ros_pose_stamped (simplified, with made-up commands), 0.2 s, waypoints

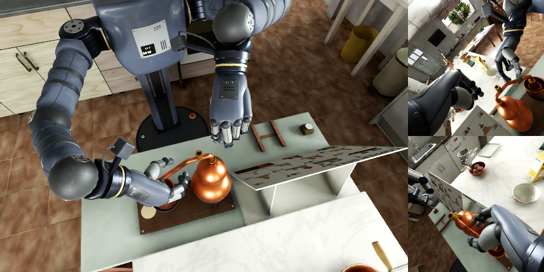R 635 -126 329, -48 63 -61, 87 26 -41, 31, tips 15 24 124, 24 70 125, 6 70 125, -10 40 66, -21 39 59. L 650 -16 413, 20 -8 -98, -83 52 -21, 0, tips 13 -53 117, 25 -44 124, 2 -49 124, -10 -41 60, -22 -40 55. Camera 854 -148 834, -46 21 -86, 45 89 -2
right_pose: {position: {x: 0.6350, y: -0.1258, z: 0.3292}, orientation: {x: -0.602, y: -0.665, z: -0.084, w: 0.434}}
right_gripper: {position: 0.0306}
right_thumb: {thumb_x: 0.0152, thumb_y: 0.0242, thumb_z: 0.1243}
right_index: {index_x: 0.0241, index_y: 0.0696, index_z: 0.1250}
right_middle: {middle_x: 0.0064, middle_y: 0.0699, middle_z: 0.1248}
right_ring: {ring_x: -0.0098, ring_y: 0.0403, ring_z: 0.0662}
right_little: {little_x: -0.0214, little_y: 0.0393, little_z: 0.0592}
left_pose: {position: {x: 0.6503, y: -0.0159, z: 0.4133}, orientation: {x: -0.481, y: 0.871, z: -0.082, w: 0.068}}
left_gripper: {position: 0.0000}
left_thumb: {thumb_x: 0.0133, thumb_y: -0.0525, thumb_z: 0.1168}
left_index: {index_x: 0.0245, index_y: -0.0443, index_z: 0.1236}
left_middle: {middle_x: 0.0018, middle_y: -0.0494, middle_z: 0.1238}
left_ring: {ring_x: -0.0101, ring_y: -0.0412, ring_z: 0.0604}
left_little: {little_x: -0.0216, little_y: -0.0402, little_z: 0.0547}

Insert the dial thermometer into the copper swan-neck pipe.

right_pose: {position: {x: 0.6393, y: -0.1489, z: 0.3386}, orientation: {x: -0.617, y: -0.688, z: -0.092, w: 0.371}}
right_gripper: {position: 0.0635}
right_thumb: {thumb_x: 0.0152, thumb_y: 0.0068, thumb_z: 0.1243}
right_index: {index_x: 0.0241, index_y: 0.0869, index_z: 0.1250}
right_middle: {middle_x: 0.0064, middle_y: 0.0861, middle_z: 0.1248}
right_little: {little_x: -0.0208, little_y: 0.0393, little_z: 0.0592}
left_pose: {position: {x: 0.6400, y: -0.0530, z: 0.4061}, orientation: {x: -0.459, y: 0.886, z: -0.052, w: 0.040}}
left_thumb: {thumb_x: 0.0125, thumb_y: -0.0600, thumb_z: 0.1127}
left_index: {index_x: 0.0220, index_y: -0.0411, index_z: 0.1214}
left_middle: {middle_x: 0.0038, middle_y: -0.0429, middle_z: 0.1206}
left_ring: {ring_x: -0.0106, ring_y: -0.0422, ring_z: 0.0583}
left_little: {little_x: -0.0216, little_y: -0.0412, little_z: 0.0527}
